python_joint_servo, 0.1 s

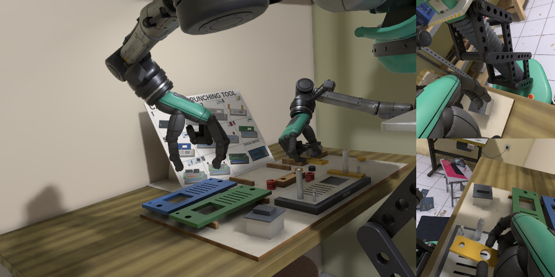R joints 14 14 -21 100 62 -100 -39, 328 -47 906, -42 6 -91, 15 99 -1, 12, tips 18 28 107, 18 65 108, 6 45 63, -10 42 56, -22 42 51. L joints 60 83 -71 104 118 -92 -111, 310 350 1004, 0 0 -100, 64 77 1, 52, tips 15 -13 124, 24 -81 126, 6 -81 125, -10 -40 66, -21 -39 59. Torso joints 363. Base. Camera -220 815 1178, 72 -67 -18, -69 -72 -9
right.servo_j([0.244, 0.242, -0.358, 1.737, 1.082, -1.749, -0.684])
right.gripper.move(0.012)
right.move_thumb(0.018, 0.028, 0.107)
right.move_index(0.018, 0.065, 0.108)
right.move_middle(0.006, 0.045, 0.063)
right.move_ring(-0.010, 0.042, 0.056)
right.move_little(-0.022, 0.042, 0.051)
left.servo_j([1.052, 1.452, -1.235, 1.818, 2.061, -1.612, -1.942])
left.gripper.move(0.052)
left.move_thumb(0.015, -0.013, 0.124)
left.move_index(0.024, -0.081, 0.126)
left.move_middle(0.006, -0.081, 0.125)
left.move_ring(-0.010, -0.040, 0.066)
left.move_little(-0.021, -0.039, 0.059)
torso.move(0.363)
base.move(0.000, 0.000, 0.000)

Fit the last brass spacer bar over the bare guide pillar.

right.servo_j([0.331, 0.229, -0.526, 1.717, 1.122, -1.709, -0.633])
right.gripper.move(0.000)
right.move_thumb(0.018, 0.036, 0.103)
right.move_index(0.020, 0.055, 0.103)
right.move_ring(-0.011, 0.042, 0.056)
right.move_little(-0.021, 0.041, 0.052)
left.gripper.move(0.053)
left.move_thumb(0.015, -0.013, 0.125)
left.move_middle(0.006, -0.080, 0.125)
